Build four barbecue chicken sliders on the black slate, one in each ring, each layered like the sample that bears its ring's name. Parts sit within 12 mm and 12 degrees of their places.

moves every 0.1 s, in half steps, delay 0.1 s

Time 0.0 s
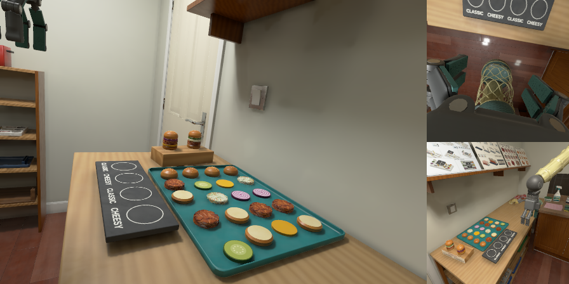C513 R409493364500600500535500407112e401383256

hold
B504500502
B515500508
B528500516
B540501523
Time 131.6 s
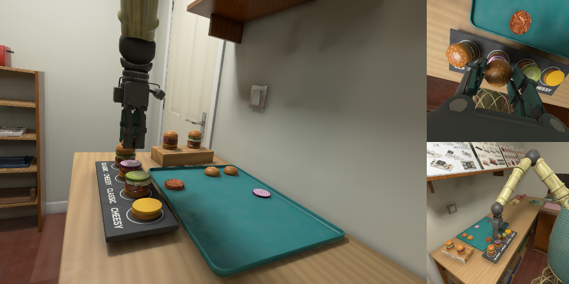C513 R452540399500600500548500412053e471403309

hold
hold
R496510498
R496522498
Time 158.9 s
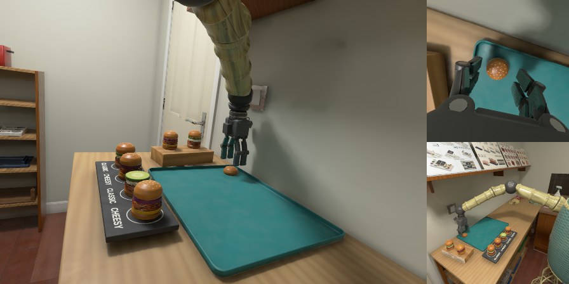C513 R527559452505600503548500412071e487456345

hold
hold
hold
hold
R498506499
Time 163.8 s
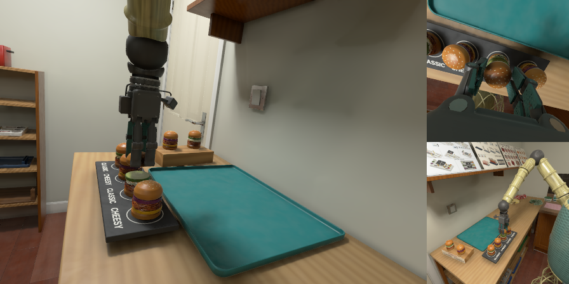C513 R464545378500600500548500412052e477403292

R500534500e508514520
R498522499e503508515
R500510500
R500504500500500500517
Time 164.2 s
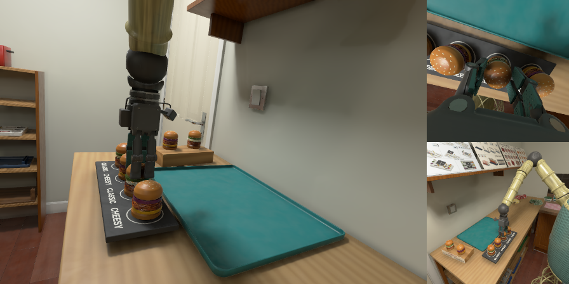C513 R464550378500600500548500412052e478405295

hold
R500502500
hold
hold
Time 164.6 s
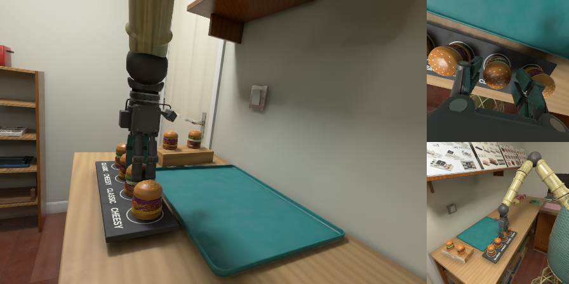C513 R464551378500600500548500412069e478405296

R499496502
R499492502
R500478500
R499462497500500500540
R496440491500500500540e489478452
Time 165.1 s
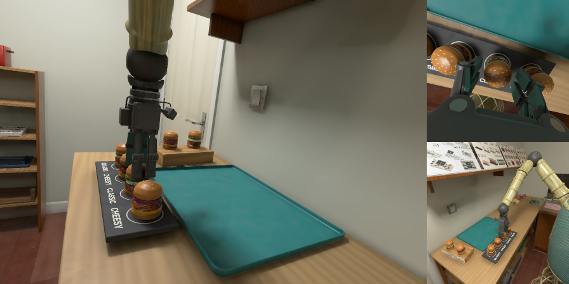C513 R464547378500600500548500412069e477403293

R491422482500500500540e486474435
R486420461500500500530e478468419
R479430440e475468409
R472446423e473474403
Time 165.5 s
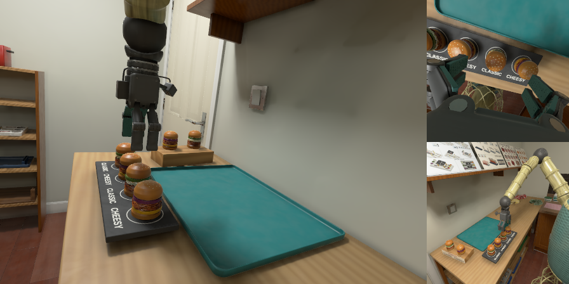C513 R463533373500600500548500412112e474398281

R470458413e474480401
R468470408e475486400
R468478408e476492402
R471486416e475498411
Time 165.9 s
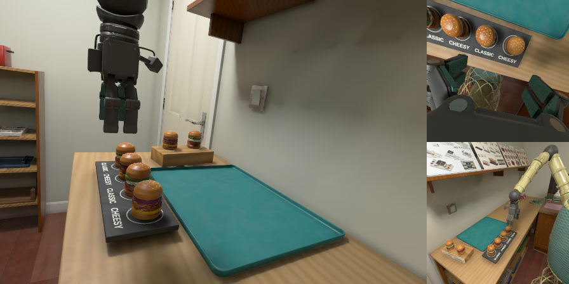C513 R457523355500600501548501412112e468393259

R474490428e478500424
R482494448e485502445
R488498467e492502467
R493500483
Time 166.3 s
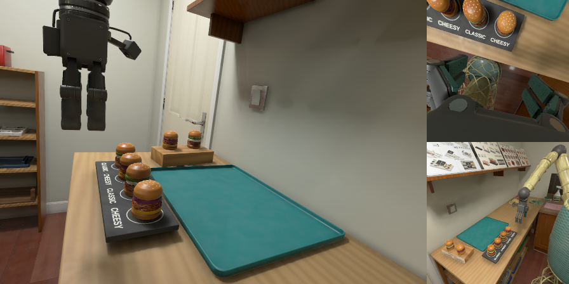C513 R451520339500600501548501412112e463393240

R496500494
hold
R500500500
hold
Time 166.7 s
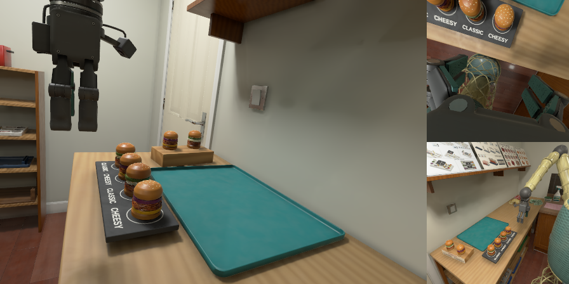C513 R451521337500600500548500412112e463393240

hold
hold
hold
hold
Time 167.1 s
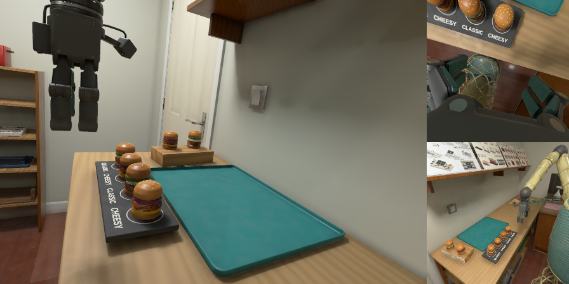C513 R451521337500600500548500412112e463393240

hold
hold
hold
hold
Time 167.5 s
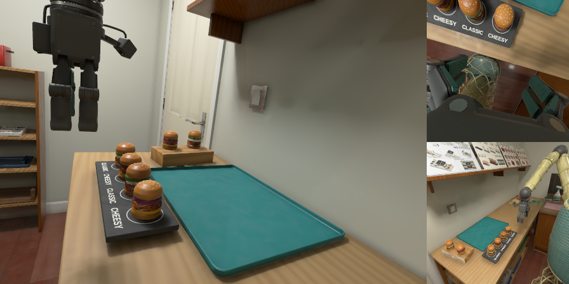C513 R451521337500600500548500412112e463393240

done
